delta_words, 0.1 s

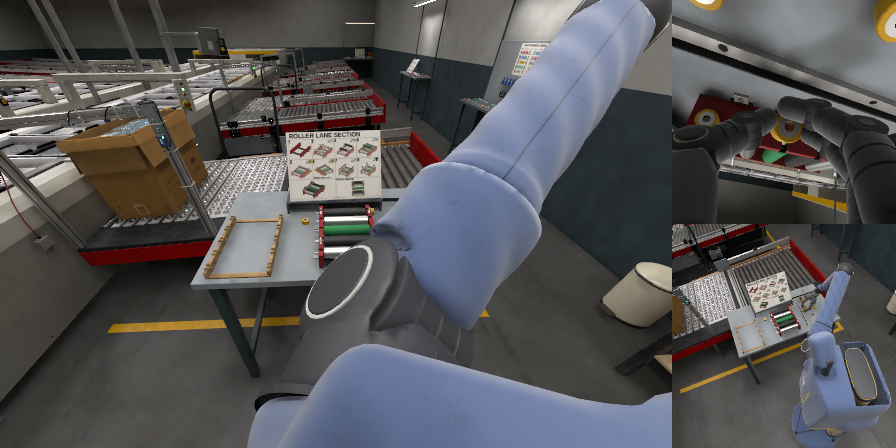R 265 583 794, -67 74 -7, 22 12 -97, 11, tips 0 -18 175, 15 3 172, -15 27 179. Base. Head -74 37. Camera 653, 0 60 80, 100 0 0

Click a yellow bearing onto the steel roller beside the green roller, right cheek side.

R left 37 down 7 away 26 tipaway 11 ccw 3 tipleft 9 close 10t500507497i500506502m500482494 B500500500 E500500
